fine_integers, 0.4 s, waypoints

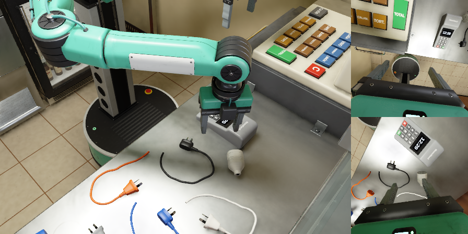R 746 -257 132, -1 0 -100, 66 75 -1, 69. L 575 28 246, 0 0 -100, 0 -100 0, 110. Camera 994 -676 712, -45 48 -75, 72 69 0
74556,-25674,13230,-11026,-29297,70,6898,57509,2808,24614,-31394,-19,15,11000

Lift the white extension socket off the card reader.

79268,-23962,8218,-12614,-28754,96,6898,57513,2834,24608,-31406,-18,5,11000
